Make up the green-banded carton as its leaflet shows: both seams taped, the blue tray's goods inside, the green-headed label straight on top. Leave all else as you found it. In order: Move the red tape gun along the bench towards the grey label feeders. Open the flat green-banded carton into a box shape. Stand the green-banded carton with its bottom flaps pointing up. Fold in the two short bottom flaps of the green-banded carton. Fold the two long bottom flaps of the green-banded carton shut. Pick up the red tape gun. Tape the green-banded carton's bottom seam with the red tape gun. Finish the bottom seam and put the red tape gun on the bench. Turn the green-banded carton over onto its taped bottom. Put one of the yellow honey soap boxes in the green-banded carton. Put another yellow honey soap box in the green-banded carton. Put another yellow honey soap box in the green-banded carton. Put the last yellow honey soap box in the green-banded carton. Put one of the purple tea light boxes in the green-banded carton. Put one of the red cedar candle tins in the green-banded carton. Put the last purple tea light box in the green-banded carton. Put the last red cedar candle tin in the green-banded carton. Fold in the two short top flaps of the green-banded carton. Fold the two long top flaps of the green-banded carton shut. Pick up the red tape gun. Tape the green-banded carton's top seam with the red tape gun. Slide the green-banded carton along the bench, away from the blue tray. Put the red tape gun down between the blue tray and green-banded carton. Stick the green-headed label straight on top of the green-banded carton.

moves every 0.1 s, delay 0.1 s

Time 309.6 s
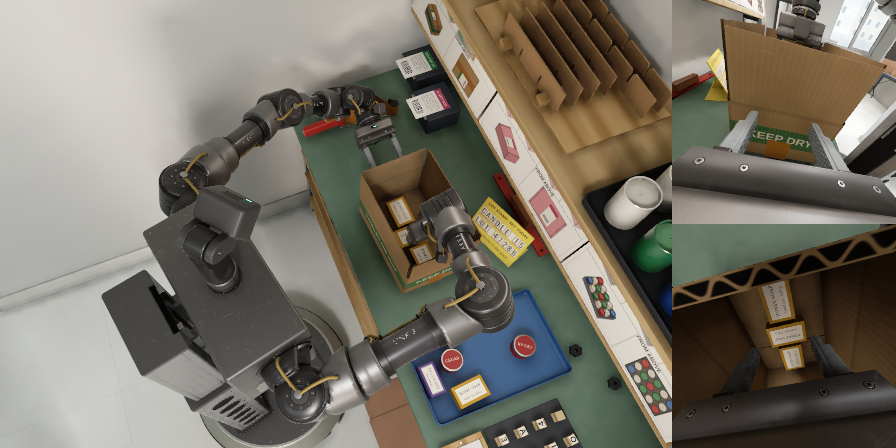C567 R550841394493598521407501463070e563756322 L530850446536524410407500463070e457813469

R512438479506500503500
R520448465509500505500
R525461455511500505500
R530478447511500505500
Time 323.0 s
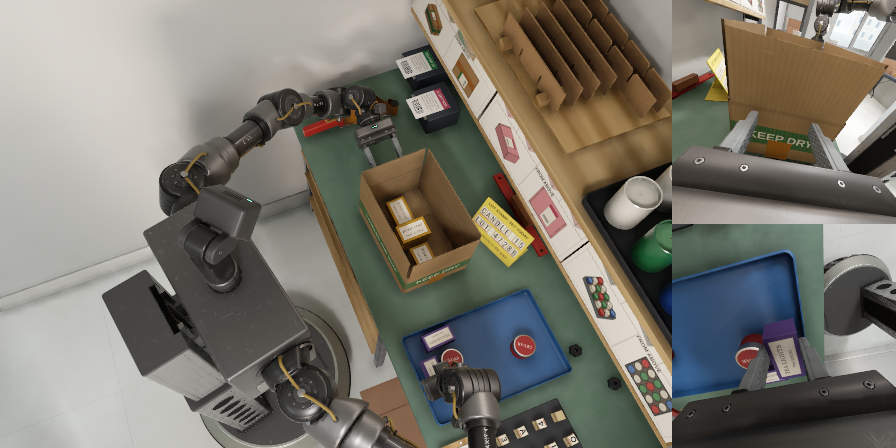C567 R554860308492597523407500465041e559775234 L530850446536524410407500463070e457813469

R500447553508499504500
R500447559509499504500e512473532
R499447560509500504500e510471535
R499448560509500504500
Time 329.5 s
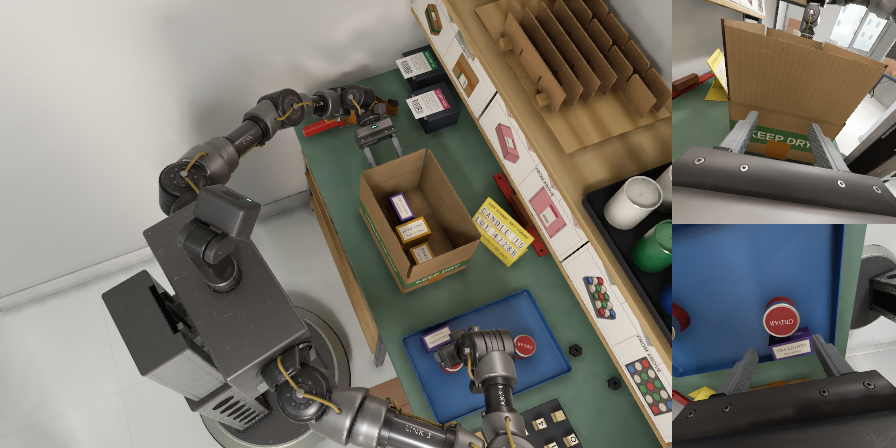C567 R564864321492598519407500463076e568773251 L530850446536524410407500463070e457813469

R500538499
R500536499
R500530500
R499524500
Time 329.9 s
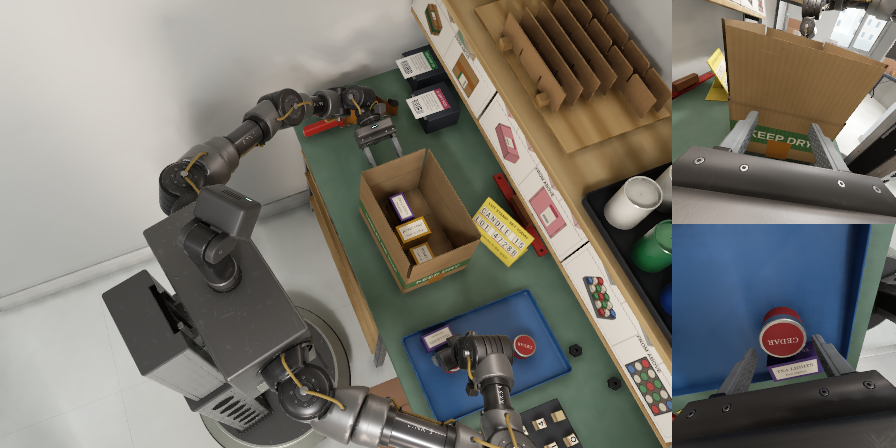C567 R564877321492598519407499463076e569781253 L530850446536524410407500463070e457813469

R500514500
hold
R500501500
R500500500500500499460
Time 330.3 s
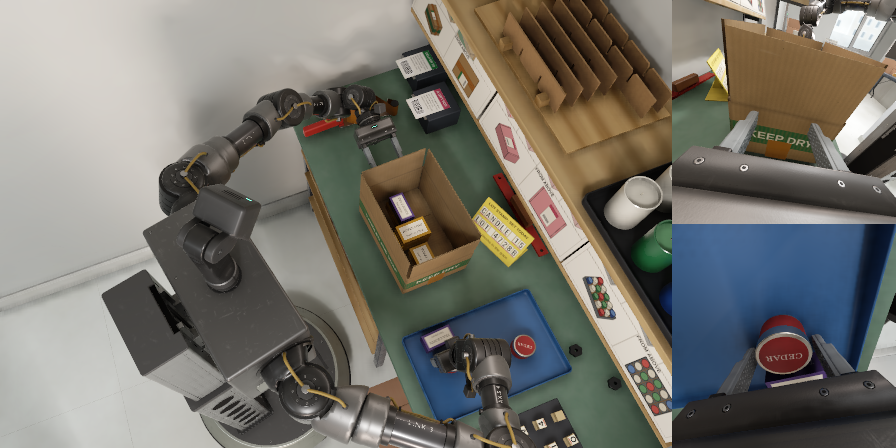C567 R564881321492598519407500463076e569783254 L530850446536524410407500463070e457813469

R499500500500500499460
R500500500500500500460
R500500500500500500460
R500500500500501500460
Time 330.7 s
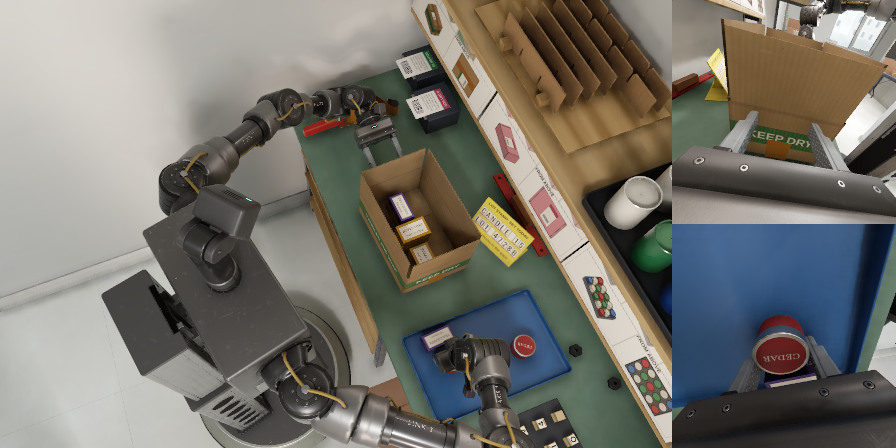C567 R564881321493598519407500463057e569784254 L530850446536524410407500463070e457813469

R500500500500500500490
R500500500500500500490
R500500500500500500490
hold
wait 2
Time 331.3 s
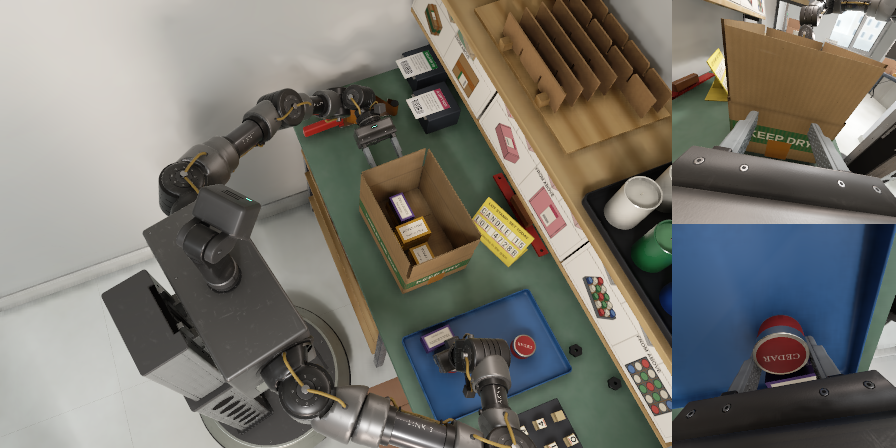C567 R564881321493598519407500463057e569784254 L530850446536524410407500463070e457813469

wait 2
R499479503501500500500
R498457507502500501500e498474495
R498440517504500501500
R495437526505500503500
R494437538507500504500
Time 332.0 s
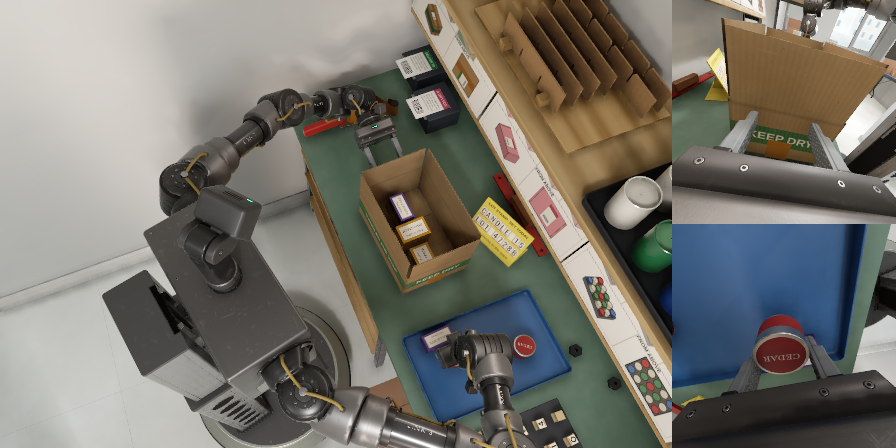C567 R564866325492597523407501463057e568774253 L530850446536524410407500463070e457813469

R492436546509500505500
R492436551511500505500e501473517
R491438552511499504500e500471521
R490442554509499504500
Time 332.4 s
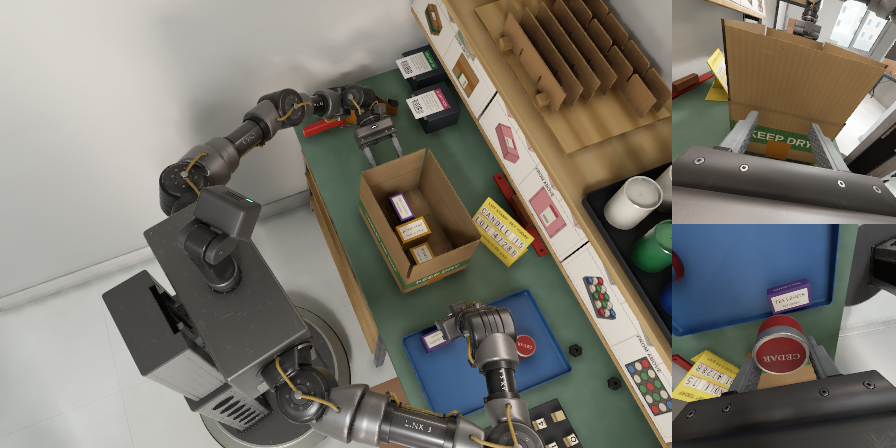C567 R561839344486592536407500463057e569763259 L530850446536524410407500463070e457813469

R488449556506500503500
R486460560501500501500
R483470564498500499500
R481482565494500497500
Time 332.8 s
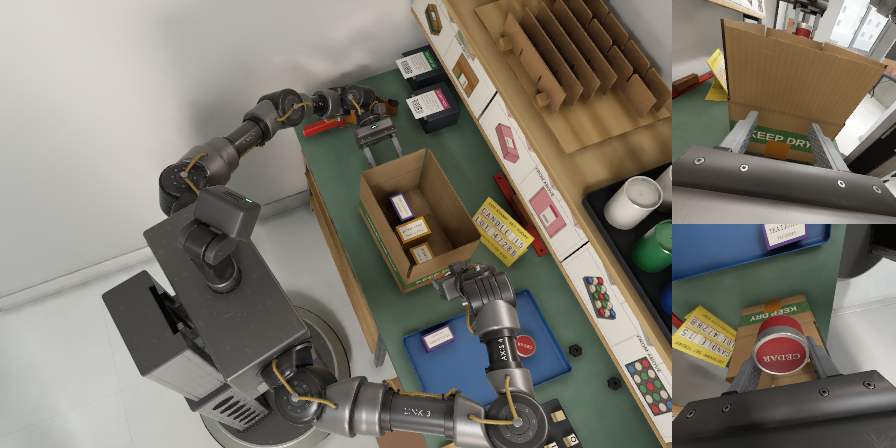C567 R558824363484591539407500463057e570754278 L530850446536524410407500463070e457813469

R481493563492500496500
R483512556490500495500e483488582
R486532546490500494500e482501575
R490552534490501495500e485517564
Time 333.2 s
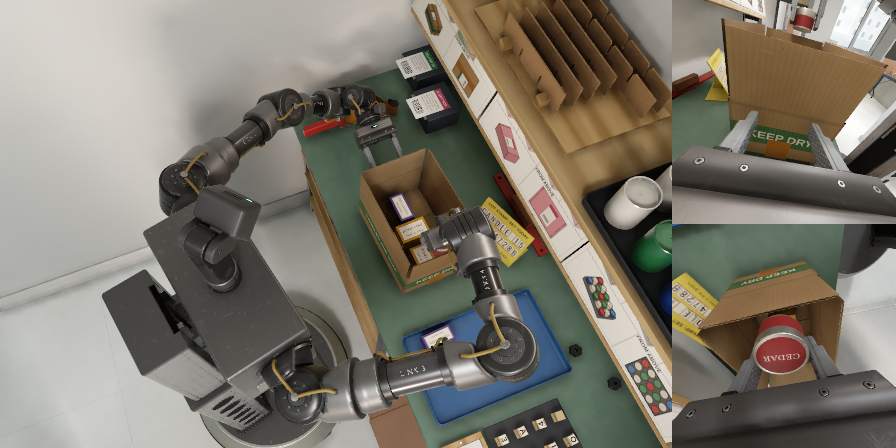C567 R551826388489596527407500463057e566749309 L530850446536524410407500463070e457813469

R494563523492500496500
R498570512495500497500
R500573503
R501570498
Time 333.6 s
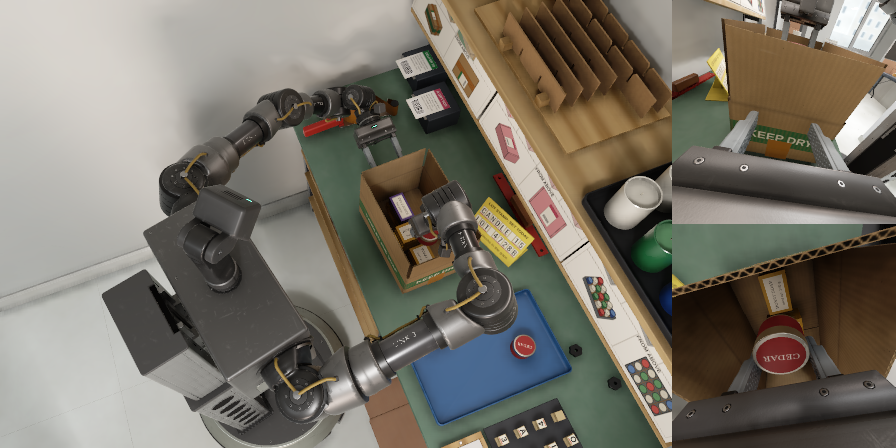C567 R550851395492598519407500463057e564762324 L530850446536524410407500463070e457813469

R501564497
R501549498
R500533499500500500517
R500516499
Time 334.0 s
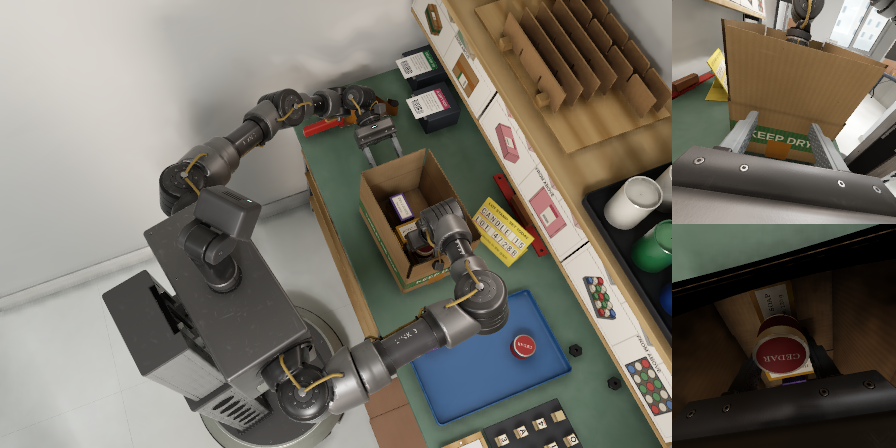C567 R550869395493598519407500463057e565776326 L530850446536524410407500463070e457813469

R500507499
hold
hold
hold
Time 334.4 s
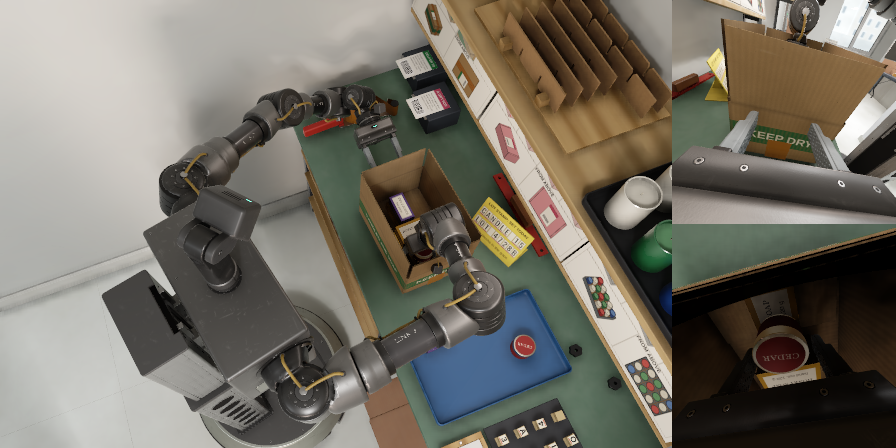C567 R550872395492598519407500463074e565777327 L530850446536524410407500463070e457813469

R500472500
R500443500
R500422500e498445489
R499422497501500500500e496446487
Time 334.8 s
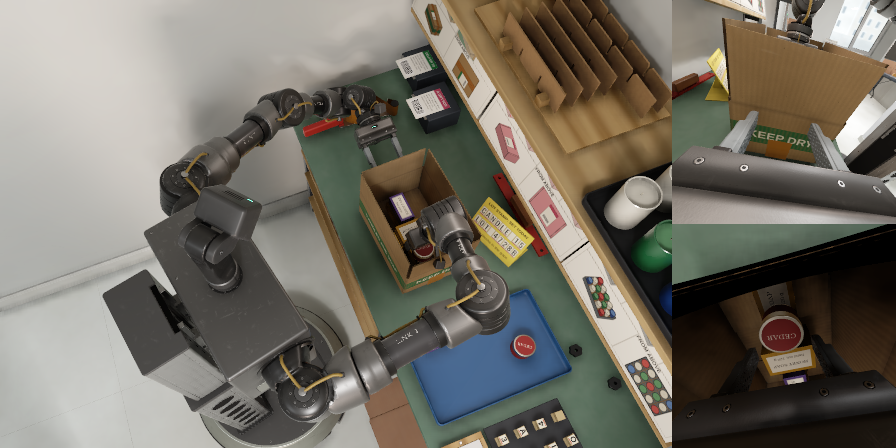C567 R550856395493598519407500463074e565766324 L530850446536524410407500463070e457813469

R501425492503500501500e499450476
R504430483505500503500
R510440469508500504500
R514452455511500505500
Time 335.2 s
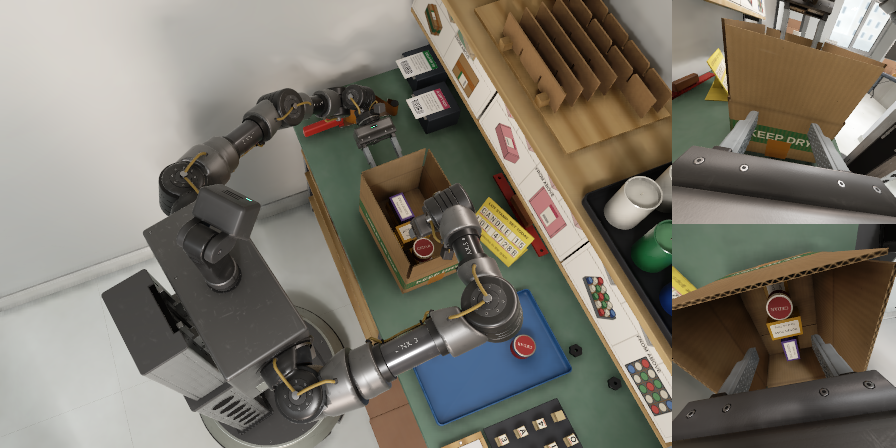C567 R551829389491596526407501463074e565750311 L530850446536524410407500463070e457813469

R517471443512500506500
R519488435511500506526
R518506434507500504500
R516519437504499502500
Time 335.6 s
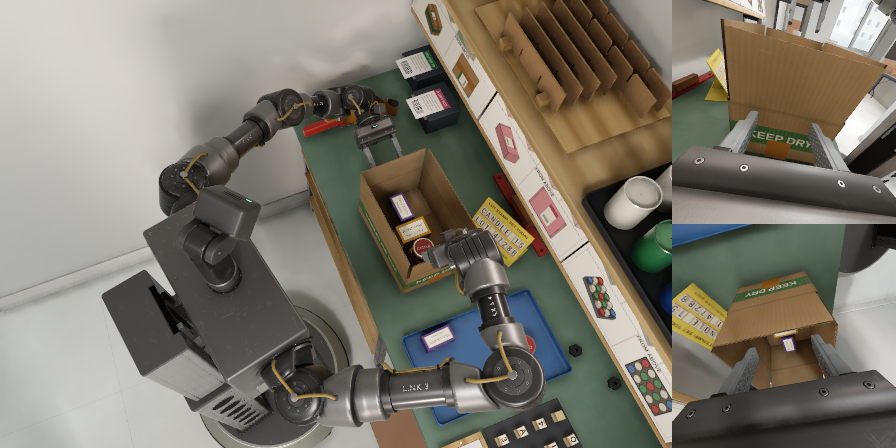C567 R558823363485591539407501463083e570753278 L530850446536524410407500463070e457813469

R510535443499499500500e500523446
R505548449494499498500e500522465
R502560455490499496500e502522484
R500566458488499495500e504525495
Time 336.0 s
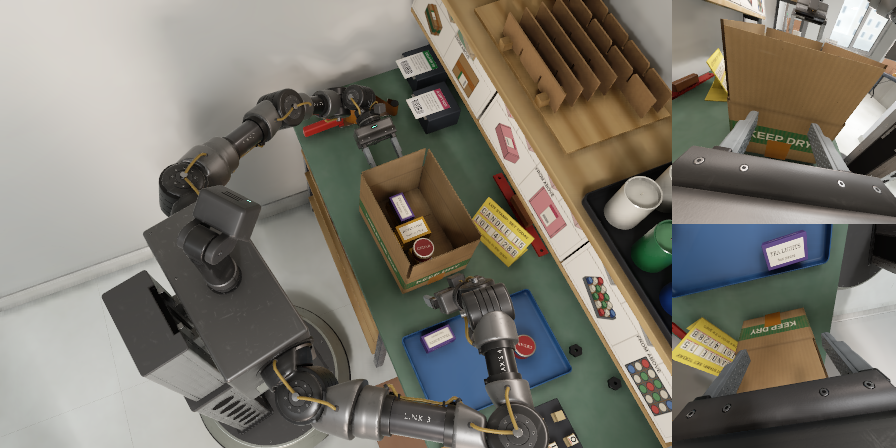C567 R559839346487593534408501462100e570762262 L530850446536524410407500463070e457813469

R499568460487499495500e505527501
R498564462488499495500e505527502
R499543474492499496500
hold
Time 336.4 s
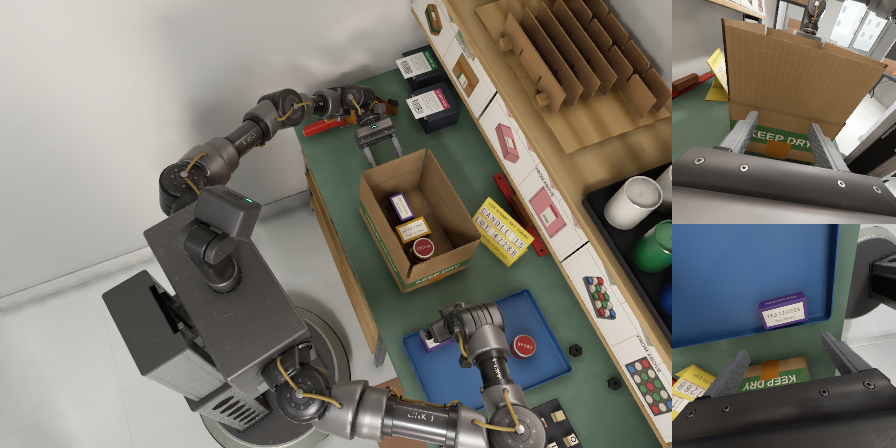C567 R558862333491598520408500461100e571772262 L530850446536524410407500463070e457813469

R500502498
R499499500
hold
hold
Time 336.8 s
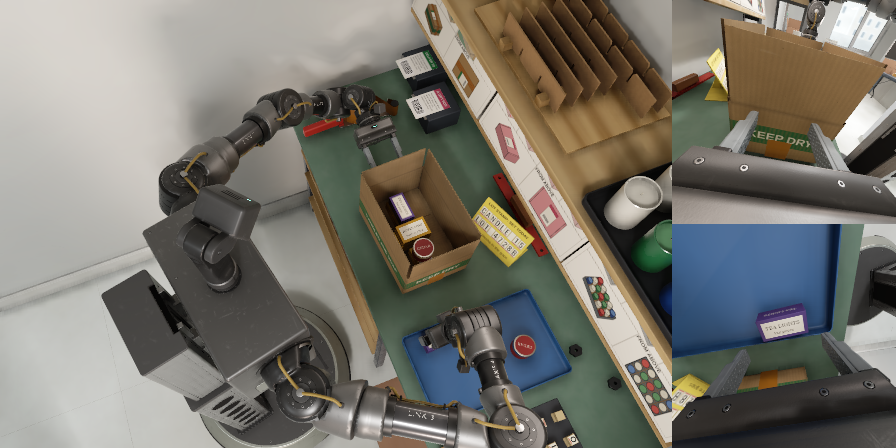C567 R558863332492598519408501460100e571772262 L530850446536524410407500463070e457813469

R500514500
R500529500
R499539500499500501500
R500536500
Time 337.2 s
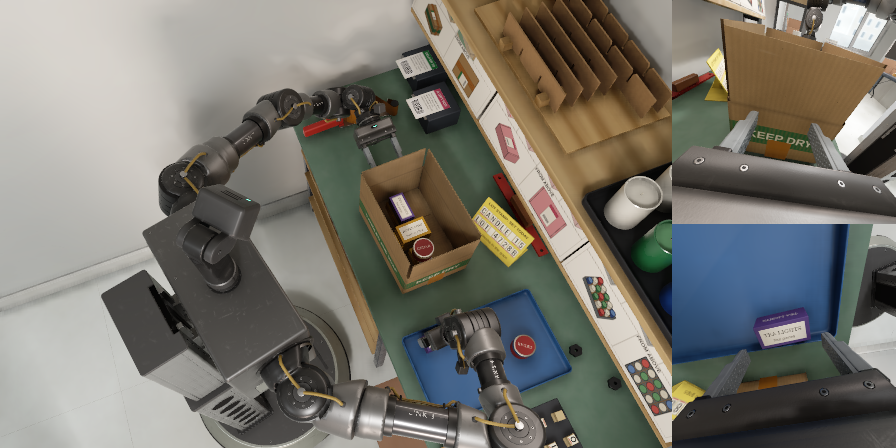C567 R558873332491598519408500460100e572778264 L530850446536524410407500462070e457813469

R500530500
R499525499
R499515499
R500507500
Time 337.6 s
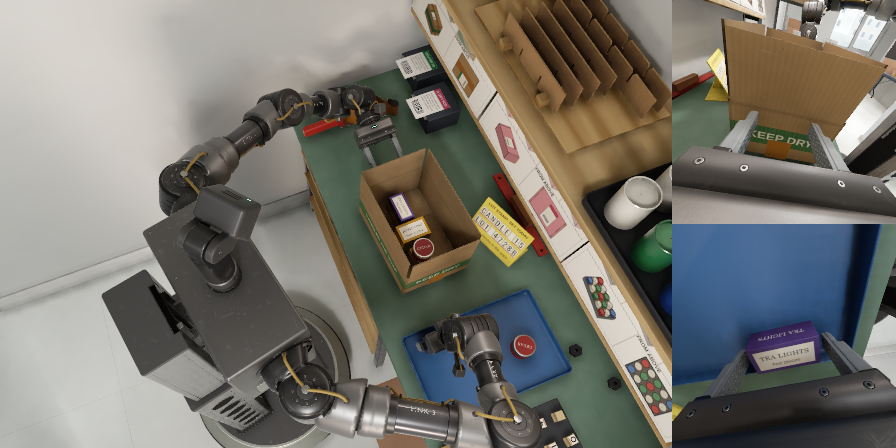C567 R558881332491598519408499460100e572784266 L530850446536524410407500463070e457813469

hold
R500500500500500500460
R500499500500500500460
R500500500500500500460
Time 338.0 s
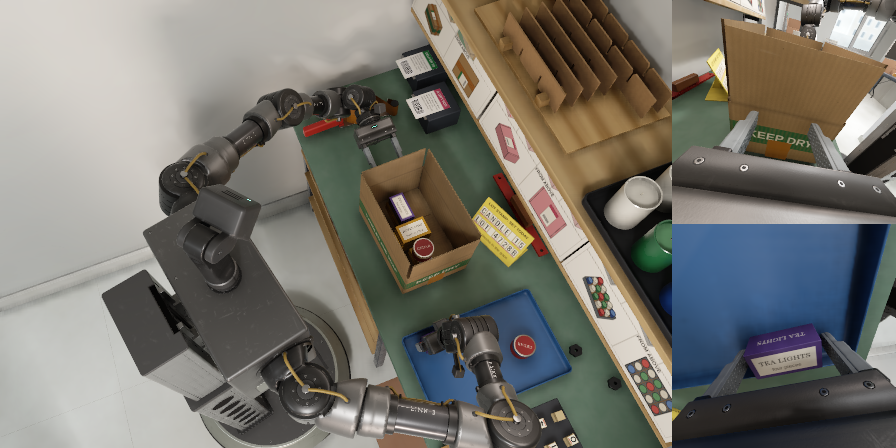C567 R558881332491598519408499460086e572784266 L530850446536524410407500463070e457813469

R500500500500500500460
R500500500500500500460
R500500500500500500490
R500500500500500500490
R500500500500500500490
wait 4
R500479502501500500500e501485498
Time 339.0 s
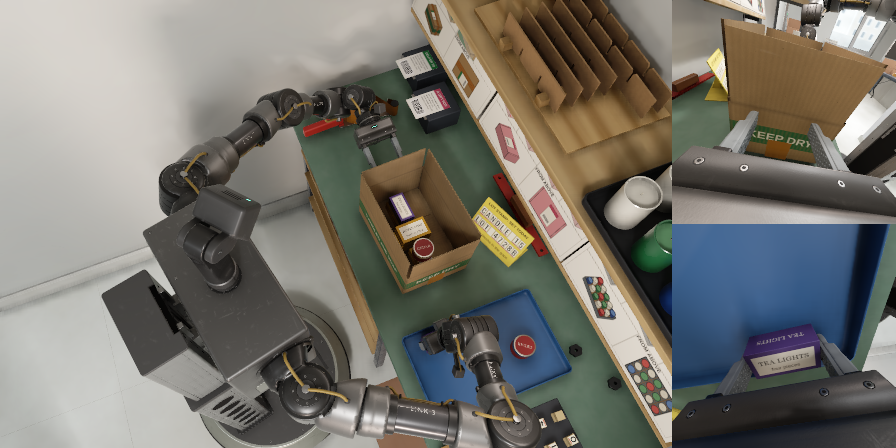C567 R558881332491598519408499460080e572784266 L530850446536524410407500463070e457813469

R500457505e500471494
R500439513504500501500e498462493
R499437521506500503500
R499433530508500505500
